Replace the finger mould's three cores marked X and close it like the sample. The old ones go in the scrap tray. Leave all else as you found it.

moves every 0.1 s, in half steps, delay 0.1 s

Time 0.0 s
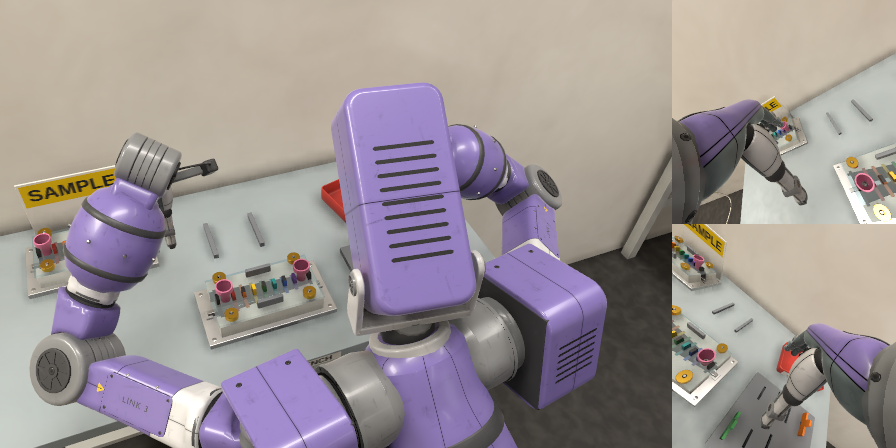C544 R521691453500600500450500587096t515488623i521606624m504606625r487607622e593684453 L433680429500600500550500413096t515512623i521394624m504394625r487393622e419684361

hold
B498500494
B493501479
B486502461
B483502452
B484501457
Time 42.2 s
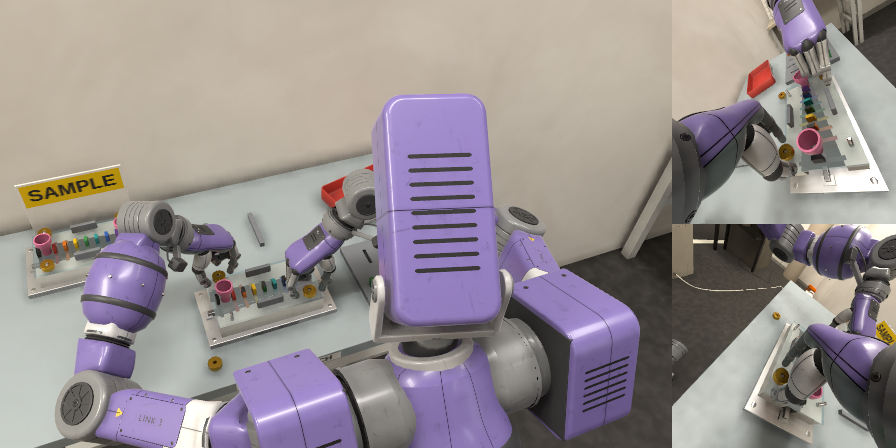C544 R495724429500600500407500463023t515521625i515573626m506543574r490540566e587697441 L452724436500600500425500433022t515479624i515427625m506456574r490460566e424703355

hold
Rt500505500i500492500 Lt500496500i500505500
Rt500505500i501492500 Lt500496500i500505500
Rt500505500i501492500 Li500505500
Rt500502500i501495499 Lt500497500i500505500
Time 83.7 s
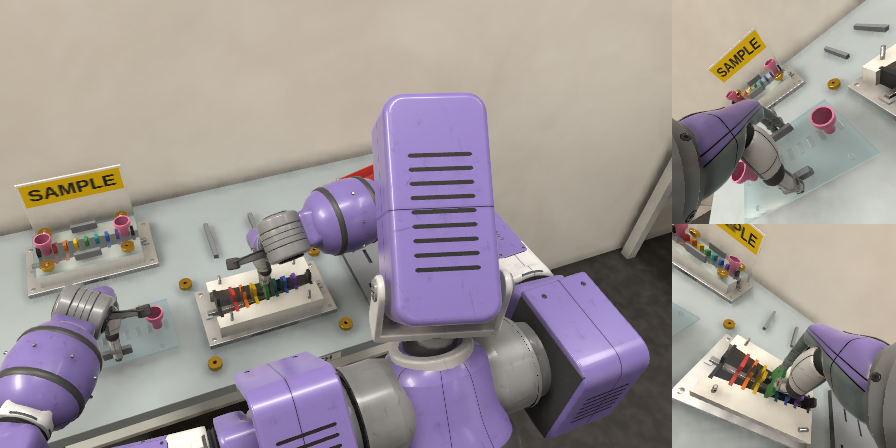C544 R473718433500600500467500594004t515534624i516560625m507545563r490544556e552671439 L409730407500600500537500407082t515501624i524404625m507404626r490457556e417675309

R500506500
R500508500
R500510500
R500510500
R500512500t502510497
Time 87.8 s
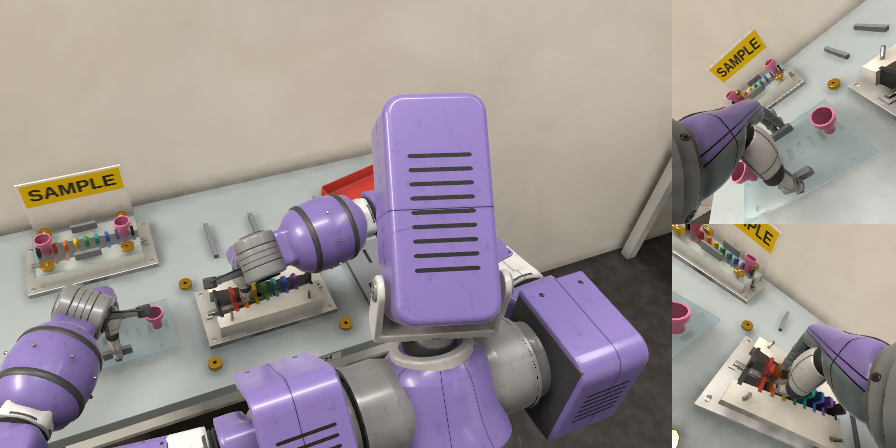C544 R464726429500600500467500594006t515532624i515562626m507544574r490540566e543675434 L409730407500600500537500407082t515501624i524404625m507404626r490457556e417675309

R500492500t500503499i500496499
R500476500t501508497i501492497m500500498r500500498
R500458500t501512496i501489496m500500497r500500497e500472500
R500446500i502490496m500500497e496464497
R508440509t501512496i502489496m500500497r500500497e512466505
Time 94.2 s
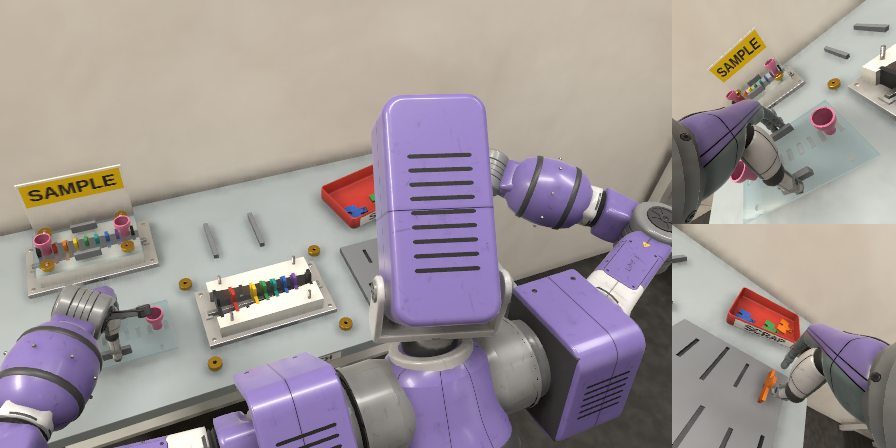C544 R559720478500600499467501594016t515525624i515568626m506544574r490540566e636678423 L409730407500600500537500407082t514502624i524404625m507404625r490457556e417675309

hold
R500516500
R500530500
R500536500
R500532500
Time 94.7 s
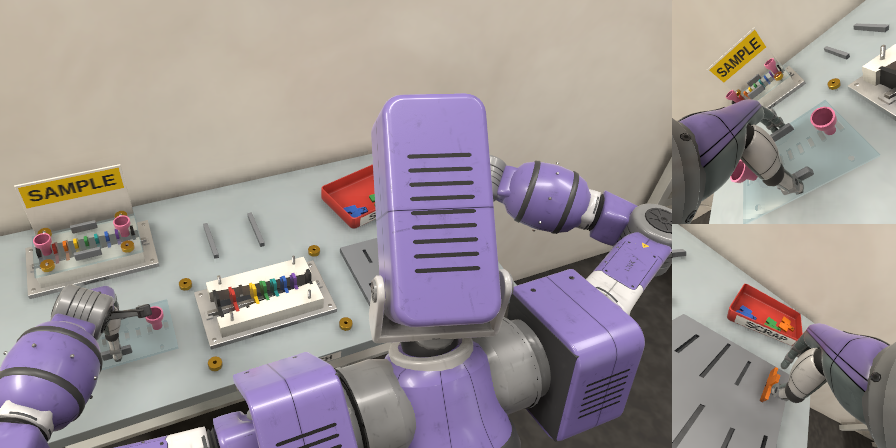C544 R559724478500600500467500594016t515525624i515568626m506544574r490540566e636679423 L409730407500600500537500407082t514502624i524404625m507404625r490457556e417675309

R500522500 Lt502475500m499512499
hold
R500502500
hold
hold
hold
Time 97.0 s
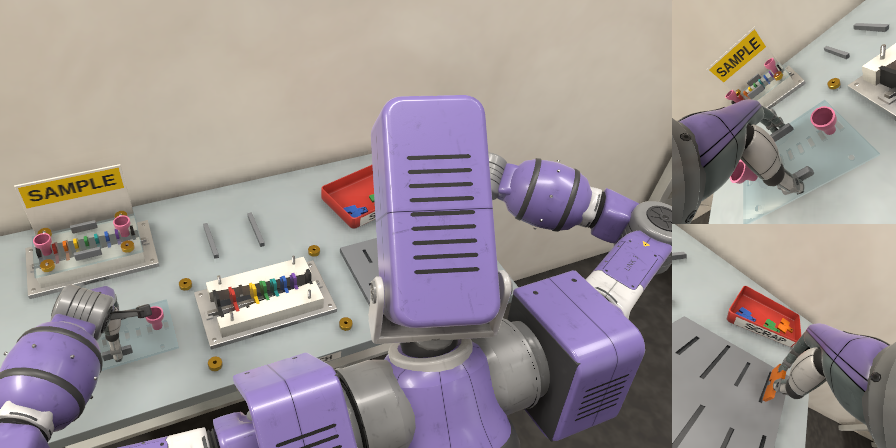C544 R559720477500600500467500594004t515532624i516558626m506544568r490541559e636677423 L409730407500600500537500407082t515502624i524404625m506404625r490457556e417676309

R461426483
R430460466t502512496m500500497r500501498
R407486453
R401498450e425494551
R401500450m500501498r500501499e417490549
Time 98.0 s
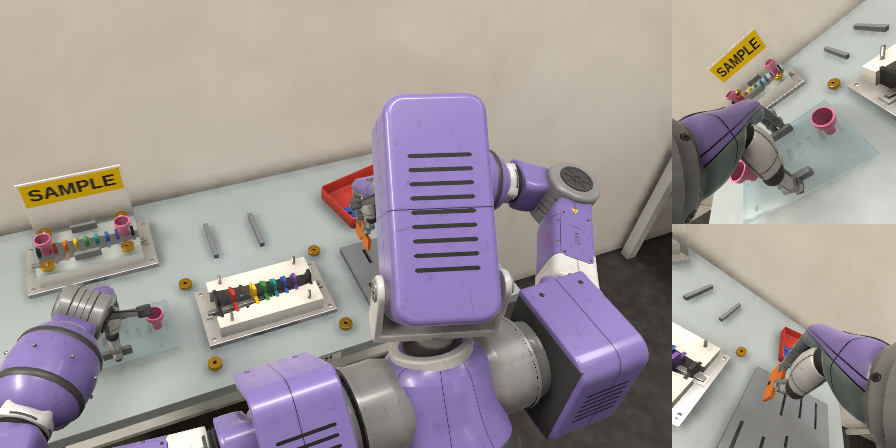C544 R518708457500600500467500594004t515533624i516559626m507545562r490543556e603673442 L409730407500600500537500407082t515502624i524404625m506404625r490457556e417675309

R400500448e386488514
R401500450e393488505
R401498450e391494497
R401500450e390492488
R401502450e395478481
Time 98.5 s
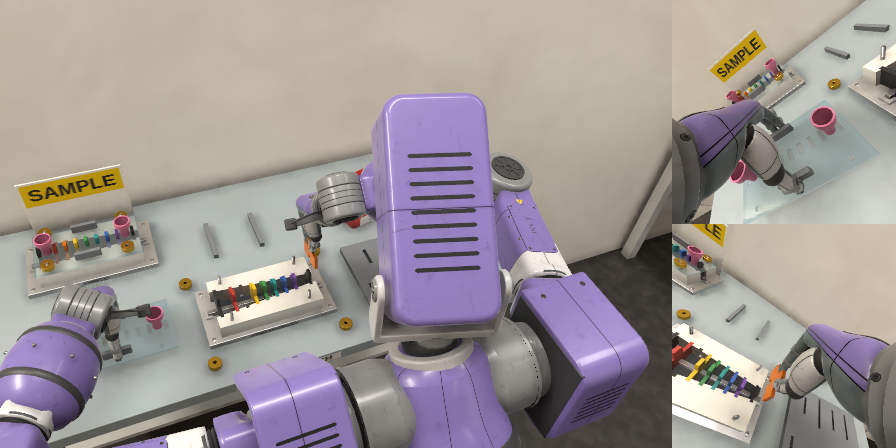C544 R493708444501600500467500594004t515533624i516559626m507545562r490543556e575671444 L409730407500600500537500407082t515502624i524404625m506404625r490457556e417675309

R400498448e400466473
R406500452e406478468
R410504454e410492463
R429514464e431496467
R454530475e458496478
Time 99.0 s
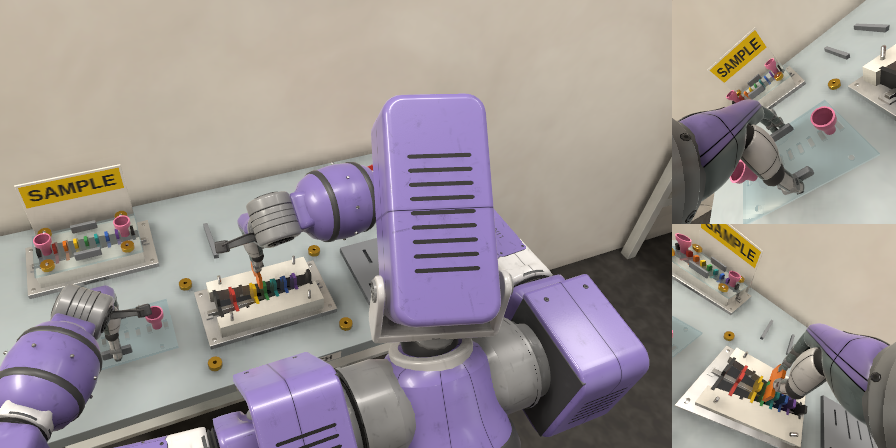C544 R468709432501600500467500594004t516533624i516559626m507545562r490543556e549666437 L409730407500600500537500407082t515502624i524404625m506404625r490457556e417675309

R481538490e483500491
R495540498e497508499
R500530500
R502516499
hold
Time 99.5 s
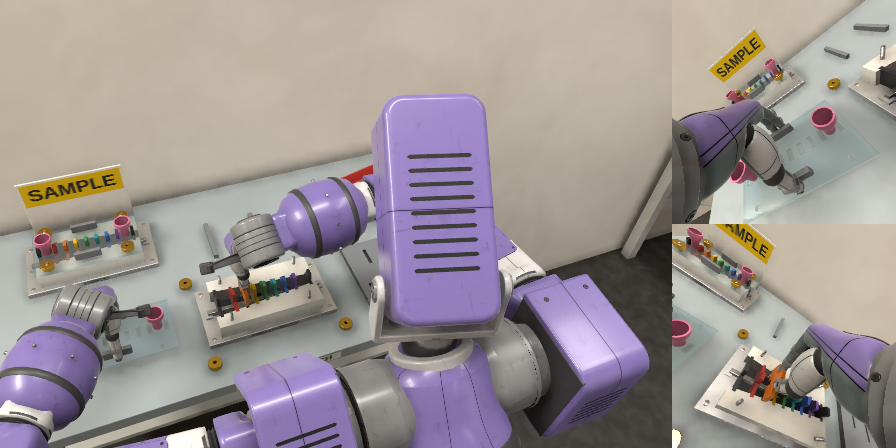C544 R464717429500600500467500594004t516533624i516559626m507545562r490543556e543667434 L409730407500600500537500407082t515502624i524404625m506404625r490457556e417675309

hold
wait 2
Rt502511497
hold
Lt502475500i498514501
hold
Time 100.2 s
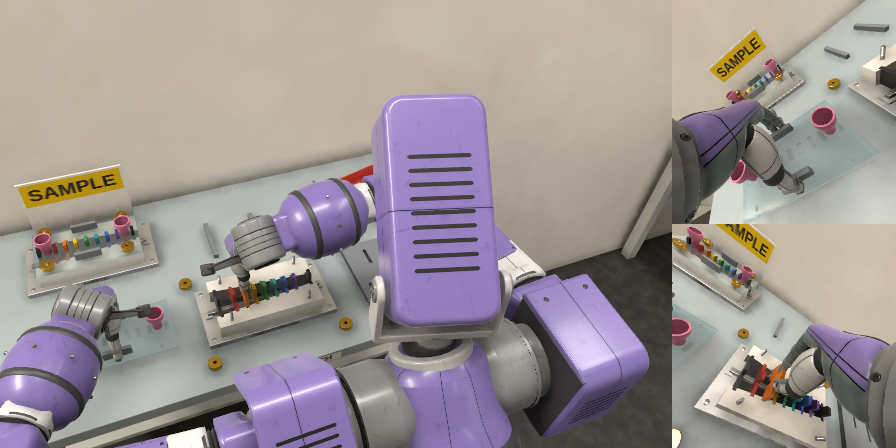C544 R464718429500600500467500594005t516533624i516559626m507545562r490543556e543668434 L409730407500600500537500407082t515502624i524404625m506404625r490457556e417675309

hold
hold
R500500500504500500500
R500502500507500501500
R500504500
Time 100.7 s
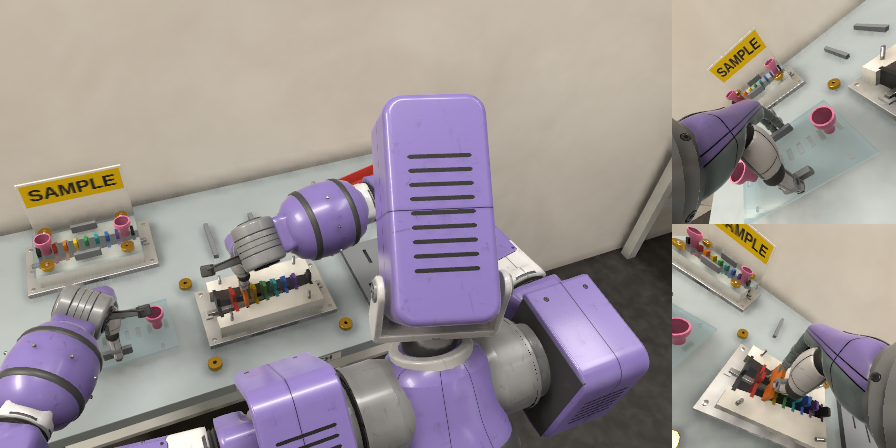C544 R464718429500600502467498594005t516533624i516559626m507545562r490543556e543667434 L409730407500600500537500407082t516502624i523404625m506404625r490457556e417675309

R500506500
R500506500 Lt500475500m501511500
R500506500
R500508500
R500510500
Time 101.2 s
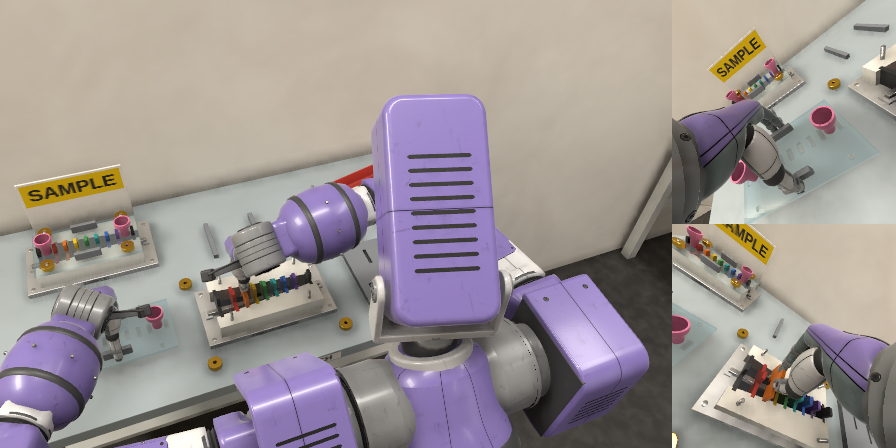C544 R464719430500600503467497594005t516533624i516559626m507545562r490543556e543668434 L409730407500600500537500407082t516502624i523404625m507404625r490457556e417675309

R500512500
R500512500
R499512498
R499512498
R500512500
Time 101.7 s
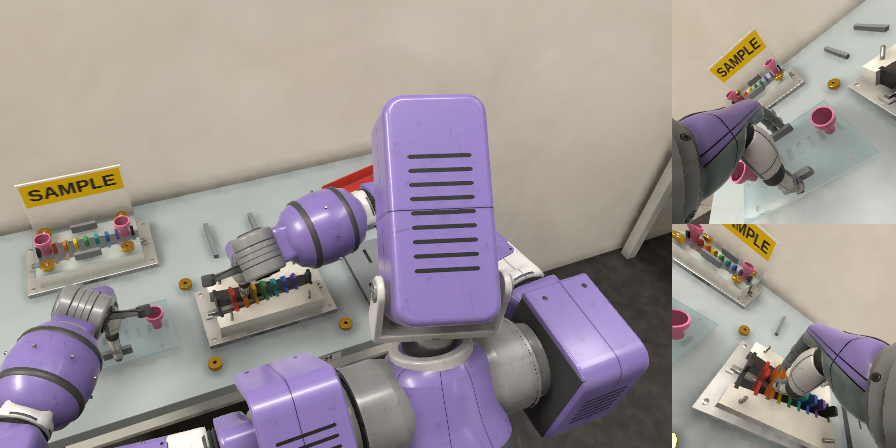C544 R464722429500600503467497594005t516533624i516559626m507545562r490543556e542670434 L409730407500600500537500407082t515502624i523404625m507404625r490457556e417675309

R500512500
R500512500
R500512500 Lt499475500i500514501
R500510500
R500506500
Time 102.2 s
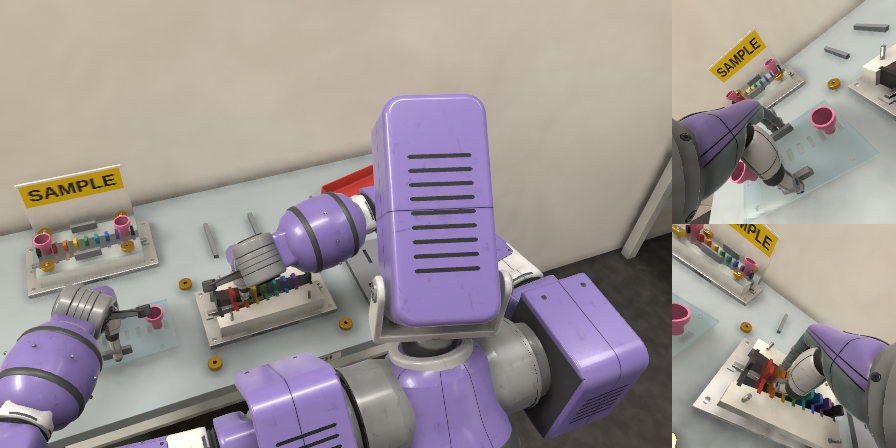C544 R464725430500600503467497594005t516533624i516559626m507545562r490543556e542672434 L409730407500600500537500407082t515502624i524404625m507404625r490457556e417675309

Re500510500
hold
Lt502475500
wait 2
R500502500t501505499i501494498
Rt500499500i500499500
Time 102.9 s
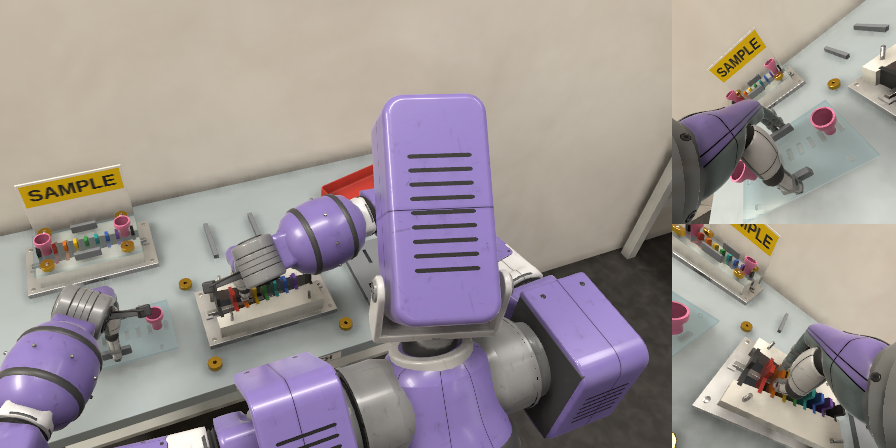C544 R464726430500600503467497594005t516533624i516559626m507545562r490543556e542673434 L409730407500600500537500407082t514501624i524404625m507404625r490457556e417675309

Ri500501500 Lt503475500i498514501m499512499
Rt500499500i500502500 L500496500
Rt500499500i500502500 L500478500
R502496499t500498500i499503500 L503458501
R502480499t500491500i499510500m500499504r500499504 L520438507
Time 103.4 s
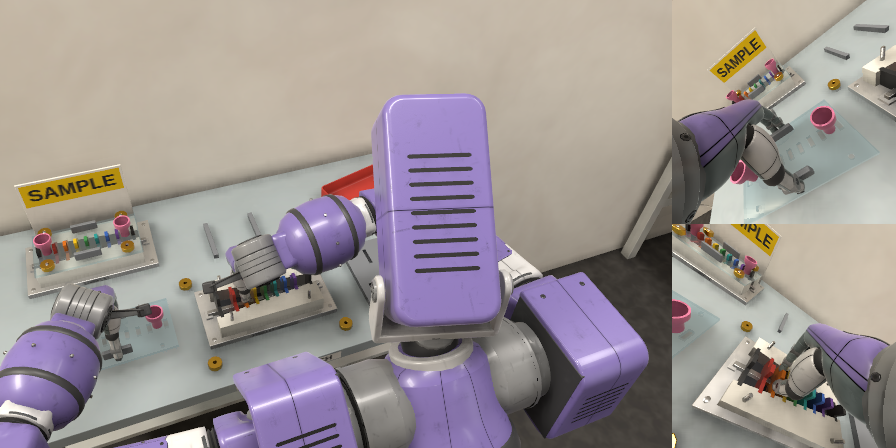C544 R464726430500600503467497594008t516530624i516561626m507545562r490543556e542673434 L409729407500600500537500407082t516502624i523404625m506404625r490457556e417675309

R504466503500498500500t500490500i499511499r500498506 L544434517
R510464513500488500500t500494500m500499507r500498508 L571452529
R521472525500476500500m500500506 L592480538
R529486534499468498500i500501500m500500506r500500504 L603498541t500475500i500514501m500511500
R533496539499464498500m500500504r500500502 L604500542
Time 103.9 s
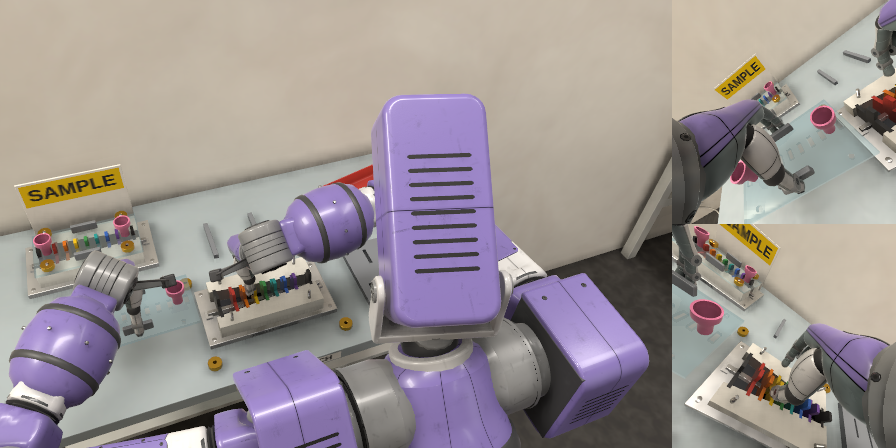C544 R466719432500600503459497591022t515521624i515572625m507544569r490540564e547670436 L422717412500600500537500407082t516502624i523404625m506404625r490457556e416679316

R533500539500462500500e575498527 L604498542e500548594
R533500539498462501500m500500502e575498524 L604498542e507542602
R534500540497462499500 L606498541e515540609
R534500540497462499500 L606500541e524536613
R534500540499462498500 L604500542
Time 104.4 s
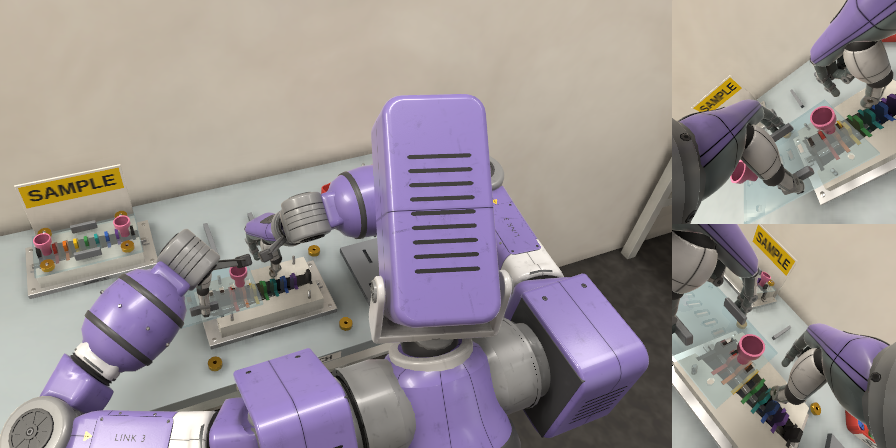C544 R474719442500600502432498573022t515521624i515572625m507544574r490540566e565670443 L448717423500600500537500407082t515502624i524404625m506404625r490457556e417692340

R532500537498462501500 L601500542
R534500540498462501500 L582500532
R531498540498462501500 L564502524
R530498538498462501500t505509499 L543506515
R529498539498462501500t505512499 L525510507t496476500i501516502
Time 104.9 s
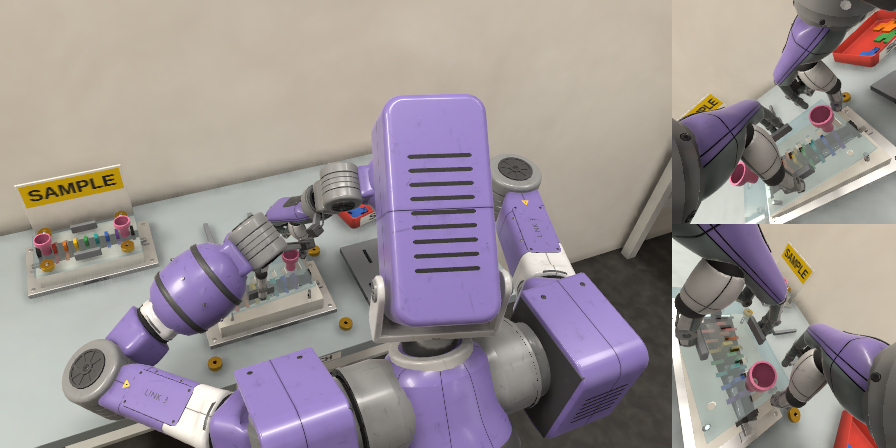C544 R484719452500600501411499546031t512512625i515572625m507544574r490540566e581672445 L471717432499600500539501408082t518501624i522403625m505404625r490457556e426698365

R531500540499462498500t505512499
R532500541499462498500t502505500
R533502539499462498500t499499500e515508498
R532506537498464501500e509512500
R527522531498470501500t499497500e506518499
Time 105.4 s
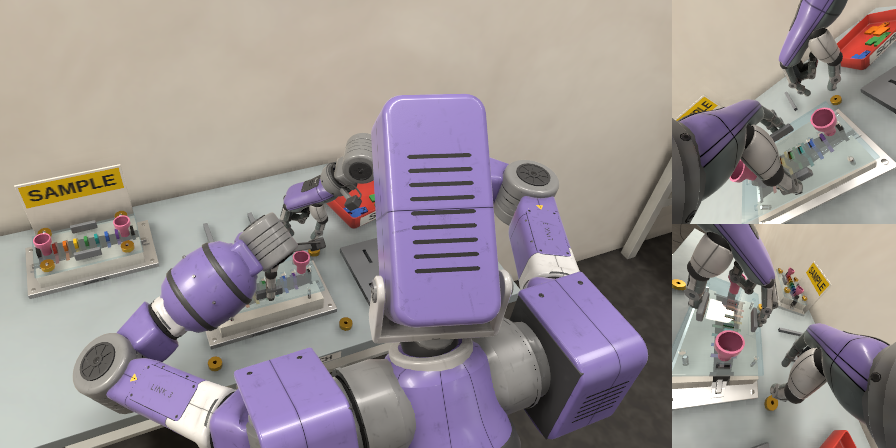C544 R492719462500600500401500513019t517524624i515572625m507544574r490540566e588675445 L474718433500600500537500407082t513502624i524404626m506404625r490457556e427699367

R520540523500478500500t499498500 Lt502475501i499514501
R510548513
R505546504
R500528500
hold
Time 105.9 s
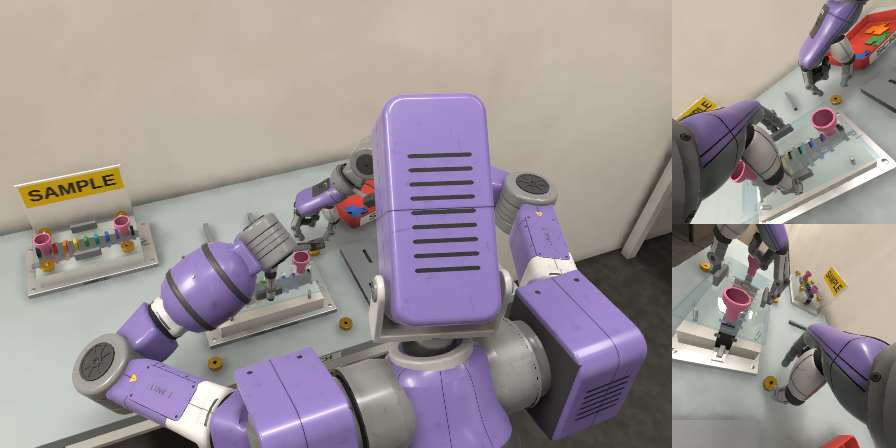C544 R496728467500600500400500497022t515521624i515572625m507544574r490540566e589681444 L474718433500600500537500407082t513502624i524405626m506404625r490457556e427699367

R499500498500498500500 Lt503475500
hold
R500500500500500500500
hold
hold
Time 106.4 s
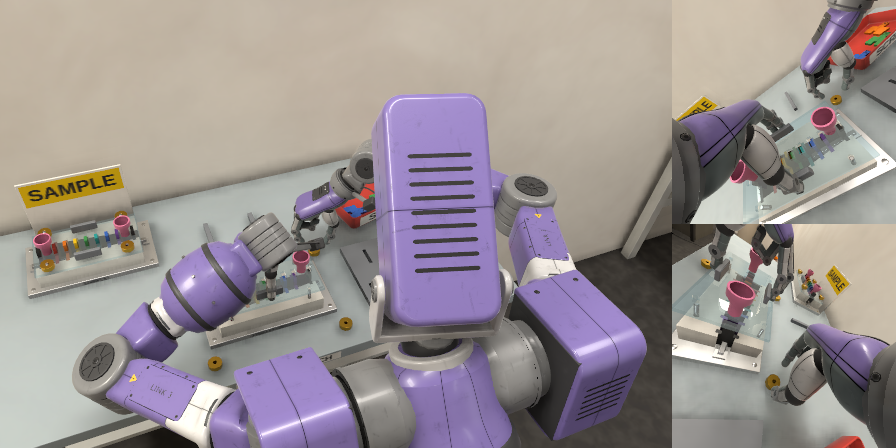C544 R496729467500600500400500497022t515521624i515572625m507544574r490540566e589682444 L474718433500600500537500407082t515502624i524404626m506404625r490457556e427699367

hold
L500500500
L501500502500498500500
L501502502
L500504500
L500506500
L500506500
L500508500
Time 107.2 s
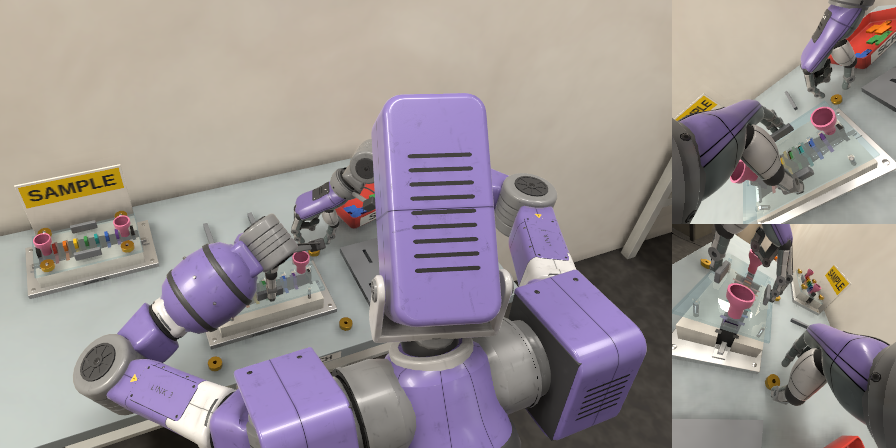C544 R496729467500600500400500497022t515521624i515572625m507544574r490540566e589682444 L474719433500600500538500407082t515502624i524404626m506404625r490457556e428699366

L500510500
L500510500
L500510500
L500510496
L499510494
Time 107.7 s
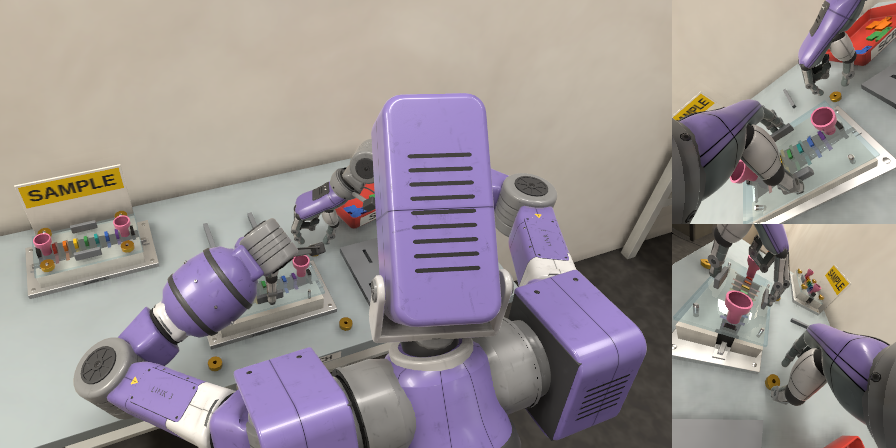C544 R496729467500600500400500497022t515521624i515572625m507544574r490540566e589682444 L474722433500600500538500407082t515502624i524404626m506404625r490457556e428700366

L499506498
L502504503500500500500
L501502506
L501504502
L500502496
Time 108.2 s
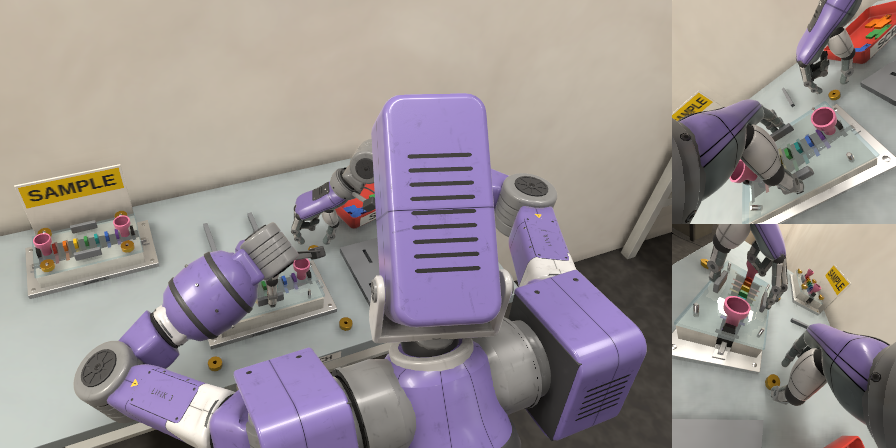C544 R496729467500600500400500497022t515521624i515572625m507544574r490540566e589682444 L474724433500600500538500407082t515501624i524404625m506404625r490457556e428701365

L500504496
L500504500
hold
hold
L500500500
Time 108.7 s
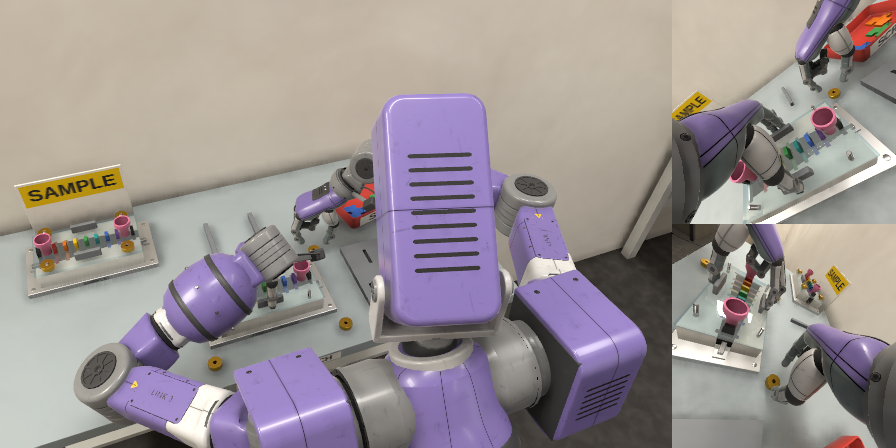C544 R496729467500600500400500497022t515521624i515572625m507544574r490540566e589682444 L474725433500600501538501407082t515502624i524404625m506404625r490457556e428702364

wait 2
L500502500t501485501i499509501m500507500
Lt500498500i500501500m500501500
L500502500t500501500i500499500m500499500
Lt500501500i500499500m500499500
L500500500t500501500i500498500m500498500
L500496500t500502500i500498500m500497500
L500480500t500506500i500494500m500493500r500501503
L499464498500502500500i500496500m500495500r500503506
L496454493500508500500r500503507
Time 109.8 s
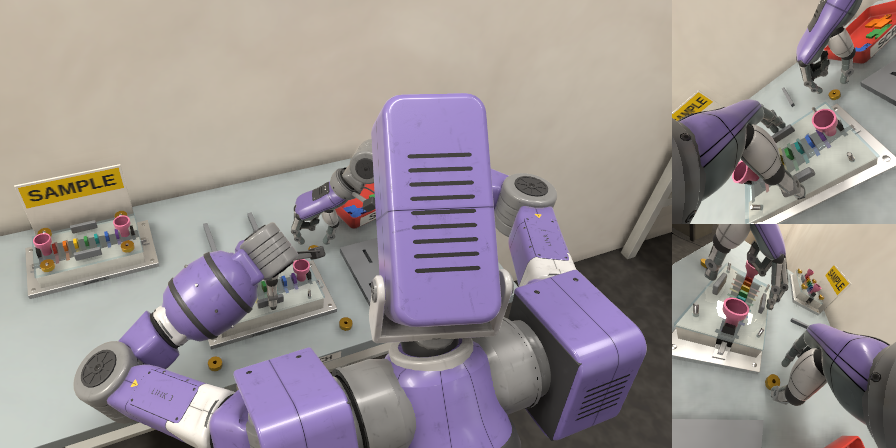C544 R496729467500600500400500497022t515521624i515572625m507544574r490540566e589682444 L474722433500600500538500407096t515508624i524397625m507397625r490458557e428701365

L491458484500516500500r500501506
L487470477500526500500r500500504e473476465
L485486474500534500500r500500503e472482449
L484496472500538500500e470484439
L486498471500538500500e474488437
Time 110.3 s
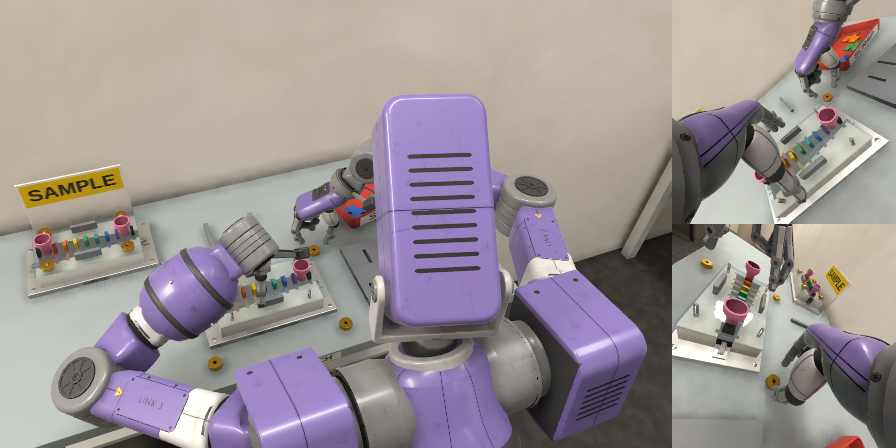C544 R496729467500600500400500497022t515521624i515572625m507544574r490540566e589682444 L471715428500600501518501402096t515510624i524397625m507396625r490460565e423696359

L483500470500538500500
L483500470499538498500
R500500500 L482500469499538498500
L482498469500538500500
L484498468500538500500
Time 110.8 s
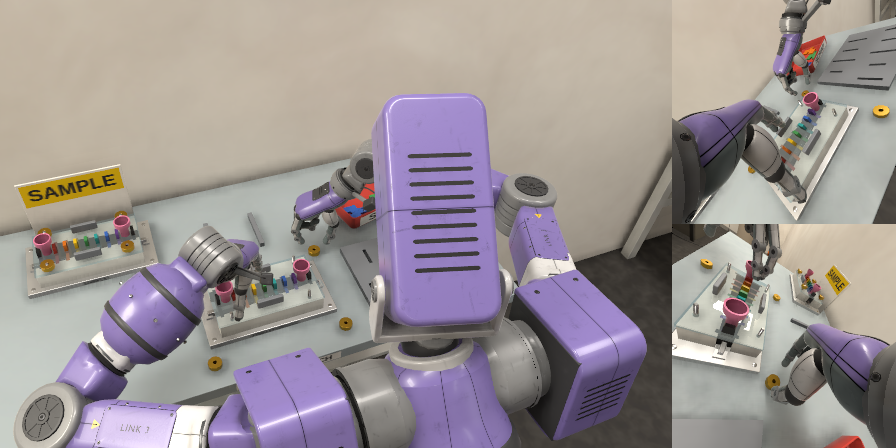C544 R496729467500600500400500497022t515521624i515572625m507544574r490540566e589682444 L467715420500600501483501401096t515510624i524397625m507396625r490460566e418693343

L485500469500538500500
L483500470500538500500
L482500471497538499500
L483498470497538499500
L483498470500538500500
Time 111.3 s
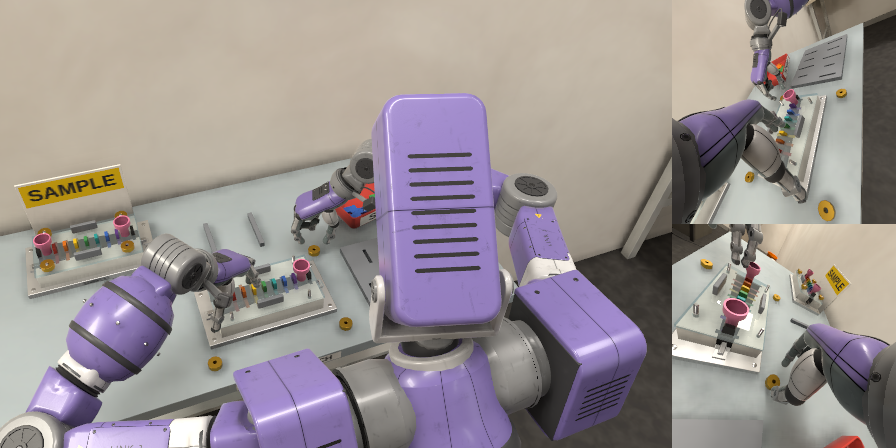C544 R496729467500600500400500497022t515521624i515572625m507544574r490540566e589682444 L463714412500600500451500413096t515510624i524397625m507396625r490460566e415688331

L482498469500538500500
L483498470500538500500
L483500470500538500500
L483500470500538500500
L485500469498538501500
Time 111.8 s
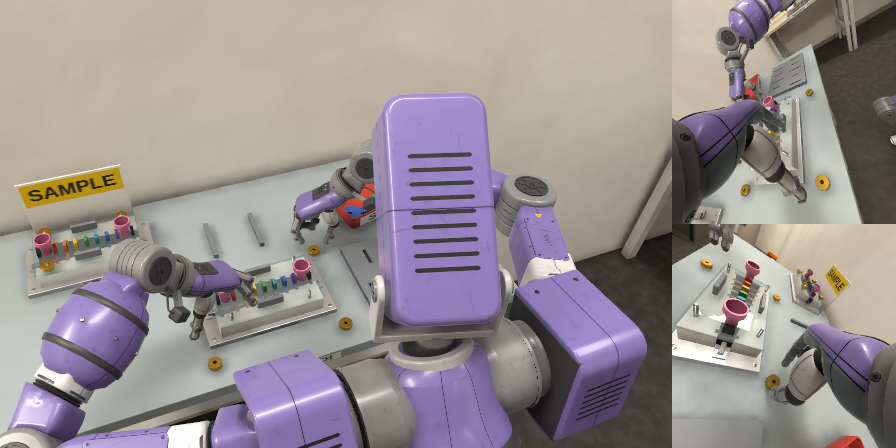C544 R496729467500600500400500497022t515521624i515572625m507544574r490540566e589682444 L459714404500600501425501434096t515510624i524397625m507396625r490460566e415685324

L486500471498538501500
L486504476500538500500
L488514479500534500500
L490542483498522501500
L493570488498510501500
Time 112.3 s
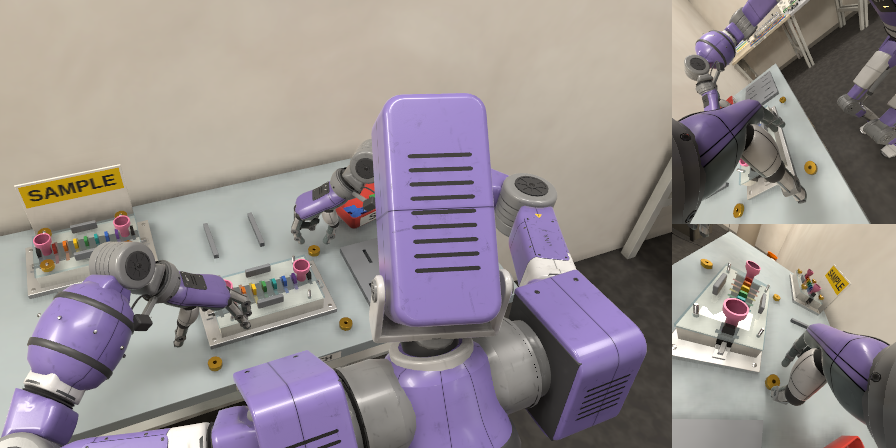C544 R496729467500600500400500497022t515521624i515572625m507544574r490540566e589682444 L455716398500600501408501461096t515510624i524397625m507396625r490460566e415685322

L496574493
L498556497
L500528500
L500510500
hold
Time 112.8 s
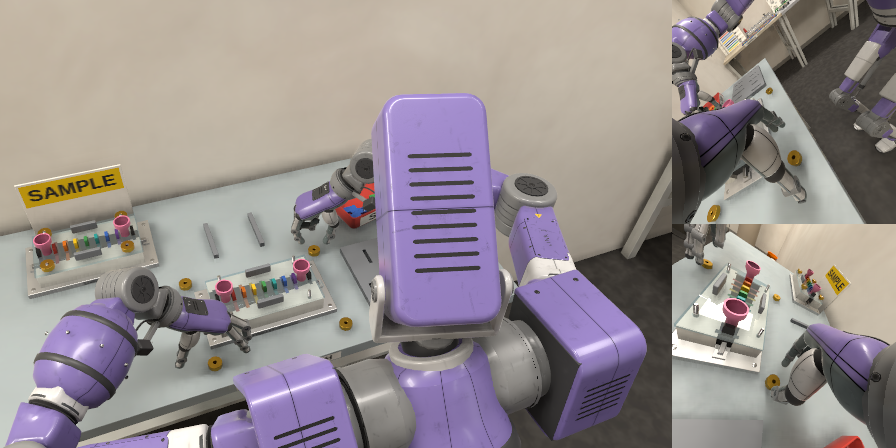C544 R496729467500600500400500497022t515521624i515572625m507544574r490540566e589682444 L454729397500600500407500463096t515510624i524397625m507396625r490460566e416687319

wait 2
Li500499500m500501500
Li497499500m499515499
Lt500501500i494498499m498540487
Lt501502500i493498499m499553464
Li495499499m501541453
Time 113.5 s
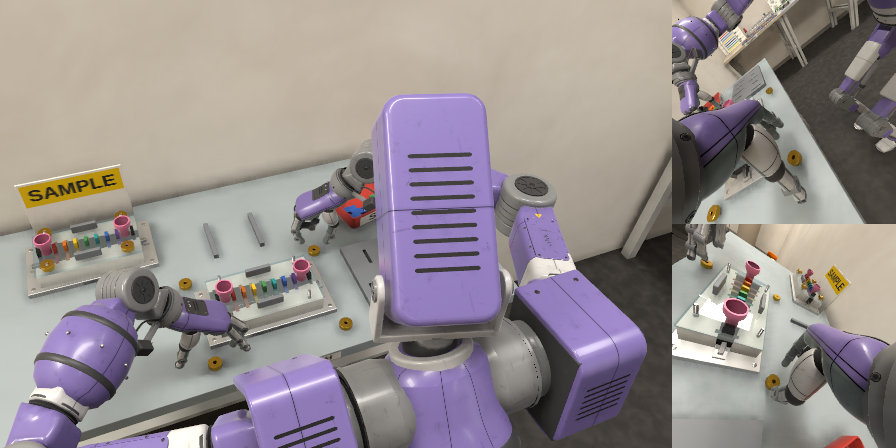C544 R496729467500600500400500497022t515521624i515572625m507544574r490540566e589682444 L454729397500600500407500463085t515511623i519395624m505427618r490460566e416687319

Lt500501500m501519465
hold
Lm500501495
hold
R500508500 L500508500t500494501i499505500
R502522499 L498522501t500489501i499511500e500498500
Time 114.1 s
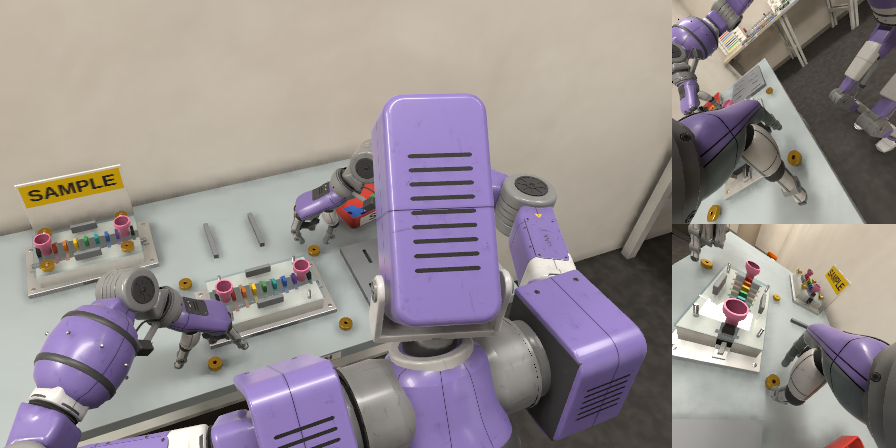C544 R496729467500600500400500497022t515521624i515572625m507544574r490540566e589682444 L454729397500600500407500463069t515512623i516398625m506457574r490460566e416687319

R502534499 L499534503t500486501i500510500
R503538501 L499536503t500487500
R501530502 L500530500t500488500i500507499
R500516500 L500516500t500487500i500511500
Lt500488500i500511500
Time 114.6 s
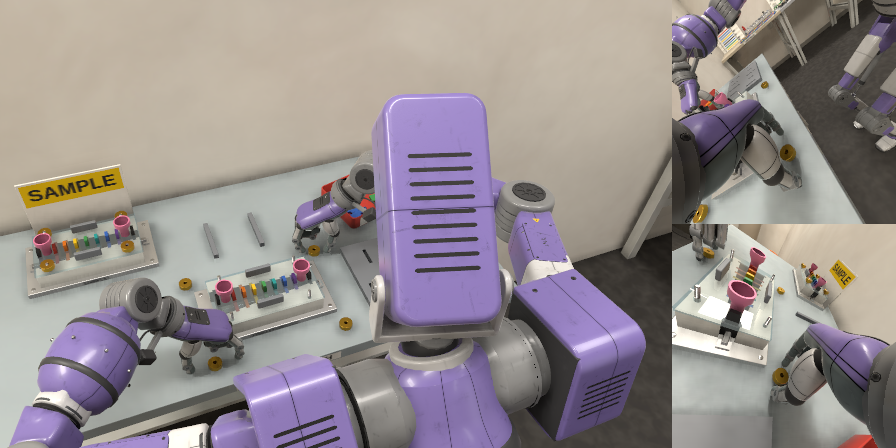C544 R497736467500600500400500497022t515521624i515572625m507544574r490540566e589685444 L454737397500600500407500463044t515494624i515412626m506457574r490460566e416688319

Lt500489500i500512500
Lt500498500i500503500
Lt501491499i501510499m500500498r500500498
Lt502482496i502519496m500500497r500500497
Lt502477495i503523494m500500497r500500497
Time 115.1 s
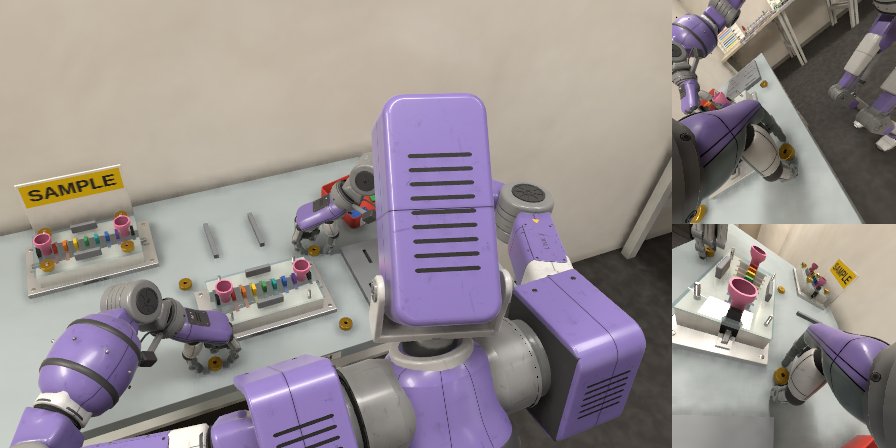C544 R496737467500600500400500497022t515521624i515572625m507544574r490540566e589686444 L454737397500600500407500463024t515481624i516426625m506457574r490460565e416688319

Lt499505501i499494501m500500502r500500502
Lt499509502i498490502m500500502
Lt499510502i498490502m500500502
Ri499500500 Lt500504500i499497500m500500501
Rt500504500i500496500 Lt500493500i500506500
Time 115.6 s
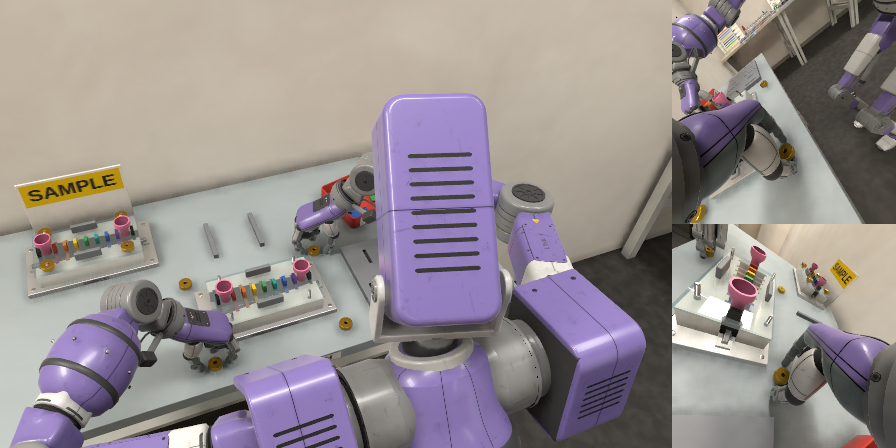C544 R496737467500600500400500497022t515521624i515572625m507544574r490540566e589686444 L454737397500600500407500463022t515479625i515427626m506457573r490460566e416688319

hold
Rt500504500i500495500 Lt500494500i500506500
Rt500503500i500495500 Lt500495500i500507500
Rt500503500i500495500 Lt500495500i500506500
Rt500503500i500495500 Lt500498500i500507500
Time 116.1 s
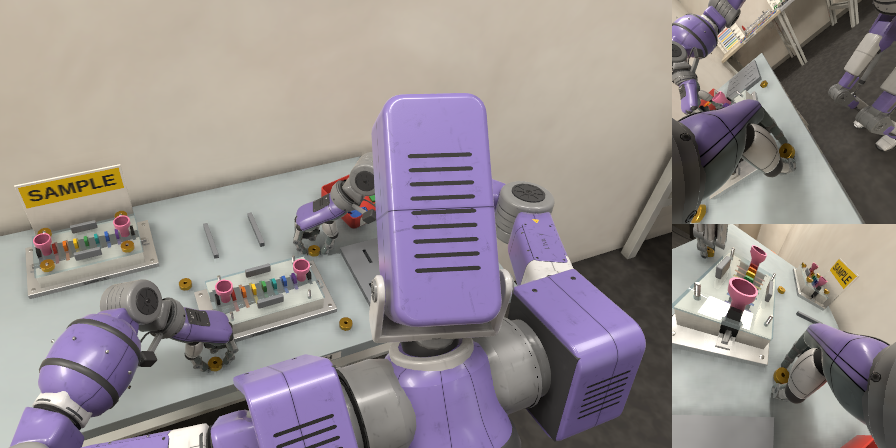C544 R496737467500600500400500497015t515526624i515568625m507544574r490540566e589686444 L454737397500600500407500463012t515472625i515433626m506457574r490460566e416688319

Rt500503500i501495500 Lt501495498i501507498
Rt500499500i500498499 Lt501489497i502512496m500500497r500500497
Rt500505499i501493498m500500499 Lt501483495i502516494
Rt501511497i502488496m500500497r500500497 Lt501483495i502515495m500500497r500500497
Rt501516496i502485496 Lt501482495i502515495m500500497r500500497
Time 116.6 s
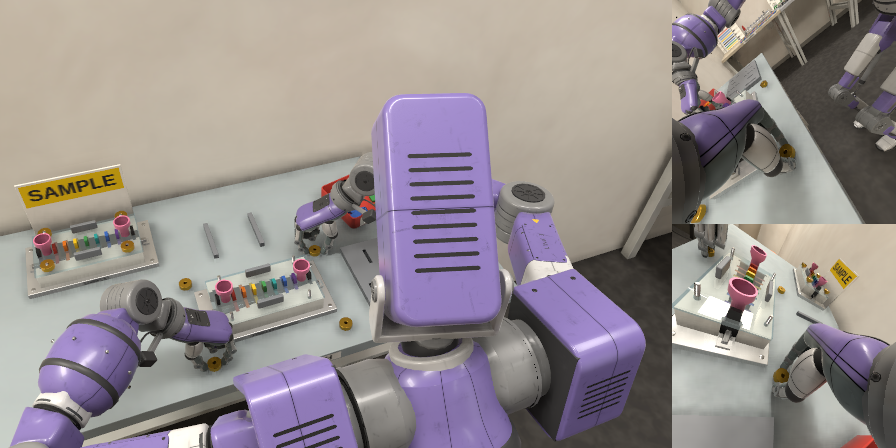C544 R496737467500600500400500497012t515527624i515564625m507544574r490540565e589686444 L454737397500600500407500463010t515472625i515437625m506457571r490460563e416688319

Ri502486496m500500497r500500497 Lm500500497r500500497
R500490500m500500497r500500497 L500490500m500500497r500500497
R500472500m500500497 L500472500
R499444498m500500497r500500497 L501444502m500500497r500499497
R498418497m500500497r500501497e498456505 L502418503
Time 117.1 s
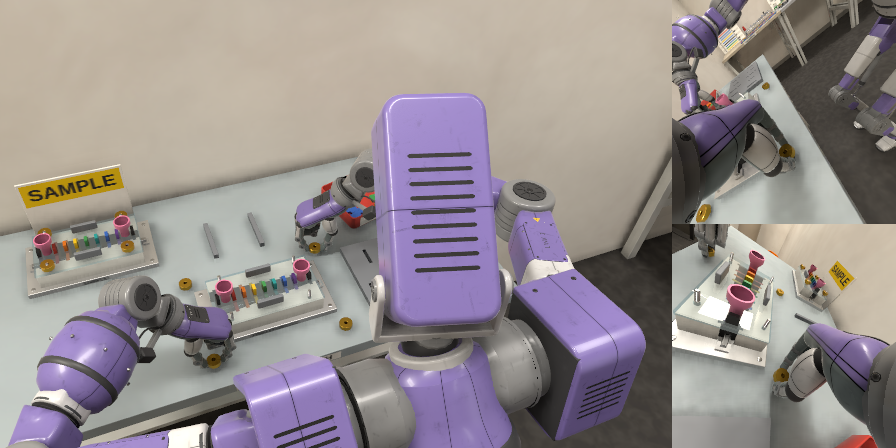C544 R496733467500600500400500497011t515528624i515563625m507544569r490540560e589685444 L454733397500600500407500463010t515472625i515437625m506457568r490460559e416688319

R486416478e496450505 L509418525m500500497r500499498
R467444445m500500497r500501498 L520446560
R457478428 L526476579m500499498r500499499
R459492431t502515496m500500497r500501498 L528492578
R471500452 L519502554
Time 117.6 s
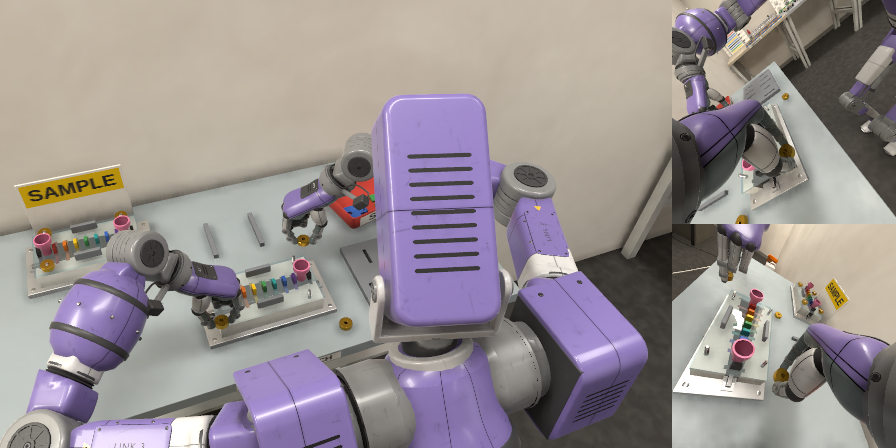C544 R490720456500600500400500497011t515528624i515563625m507544565r490542557e587676445 L458719409500600500407500463010t515471625i515437625m506456564r490458556e416692333

R482504469 L513506532
R491506484 L506506515
hold
hold
R500500500
hold
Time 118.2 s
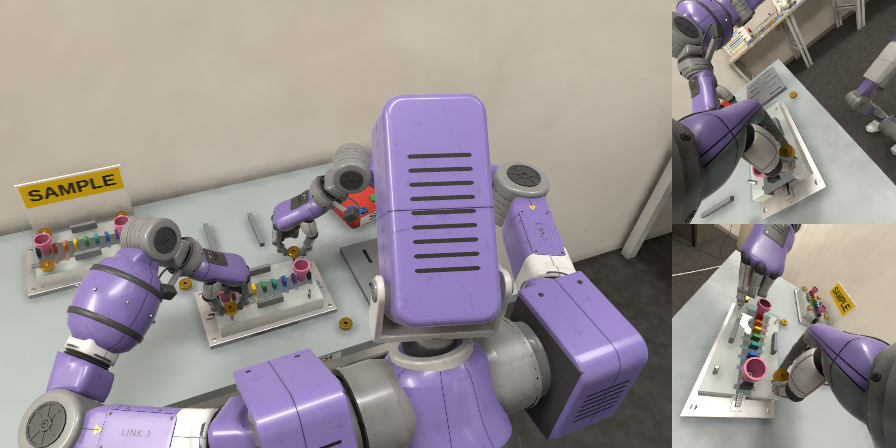C544 R487720450500600500400500497011t516528624i515563625m507544563r490542556e584676445 L461720415500600500407500463010t515471625i515437625m506456563r490458556e418695343

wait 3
L500502500
R498502501 L501504502
R498504501 L499506503e499496498
R497506499
L500502500
R500504500 L502504499
